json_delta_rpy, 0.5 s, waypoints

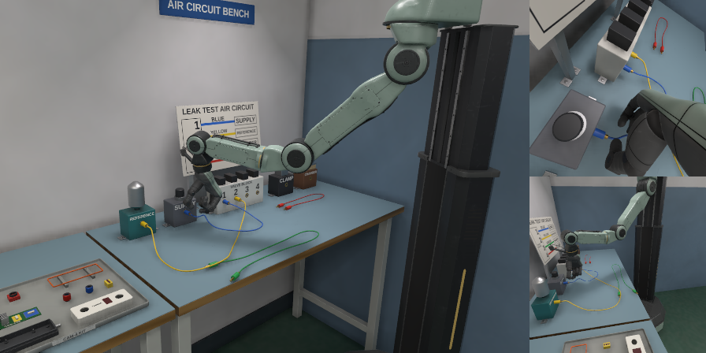R 679 -265 881, 46 18 -87, -77 -40 -49, 14, tips 21 32 128, 23 79 130, 8 52 86, -13 49 77. Base. Camera 616 1113 1413, -13 -95 -28, -99 12 3

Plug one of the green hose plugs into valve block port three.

{"arm": {"position": {"x": -67.8, "y": 111.9, "z": 11.7}, "rotation": {"roll": -4.8, "pitch": 4.0, "yaw": 34.0}, "grip": 0.11, "thumb": {"thumb_x": 0.7, "thumb_y": 2.4, "thumb_z": -0.1}, "index": {"index_x": -0.2, "index_y": 0.6, "index_z": 0.0}, "middle": {"middle_x": -0.6, "middle_y": 1.0, "middle_z": 3.4}, "ring": {"ring_x": 0.0, "ring_y": -0.1, "ring_z": 2.8}}, "base": {"forward": 0.2, "left": 0.0, "turn_left": 0.0}}
